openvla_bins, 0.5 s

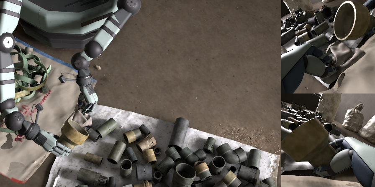R -288 192 1621, 54 29 79, 59 53 -60, 61, tips 14 4 105, 17 77 105, 3 78 105, -10 71 102. L -228 68 1713, -37 73 58, -75 -60 27, 6, tips 13 -24 105, 18 -41 105, 3 -43 106, -11 -41 102. Camera 1555, 7 -50 -86

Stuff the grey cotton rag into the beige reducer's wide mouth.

128 128 128 128 128 128 145 128 128 128 128 128 128 128 128 128 128 128 128 160 92 100 114 128 138 0 131 104 117 127 138 123 129 132 124 128 128 128
